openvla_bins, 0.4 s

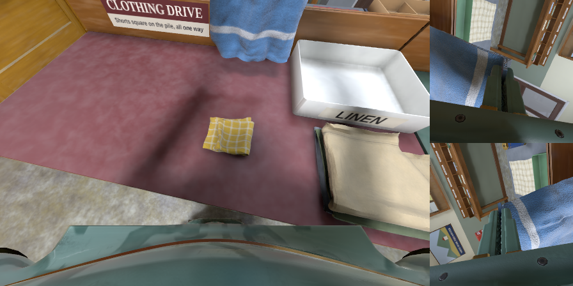R 237 -464 61, 20 -51 83, -11 83 54, 3. L 5 -510 90, 19 -51 84, 11 -84 -54, 3. Base. Head 0 62. Camera 407, 0 -47 -88

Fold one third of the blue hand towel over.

128 128 128 128 128 128 7 128 128 128 128 128 128 0 128 128 128 128 128
